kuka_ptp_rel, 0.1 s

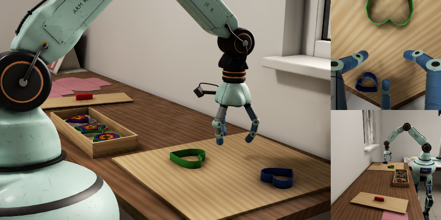R joints 96 40 95 10 46 -26, -67 -535 936, 1 1 -100, 23 -97 -1, 76, tips 0 -46 147, 40 23 147, -39 23 147. Torso joints 291. Base. Camera -955 249 1325, 81 -53 -26, -54 -84 0

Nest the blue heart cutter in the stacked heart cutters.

PTP_REL {A1 2.31, A2 1.80, A3 -3.01, A4 -0.51, A5 1.37, A6 0.19}
GRIP(75.8)
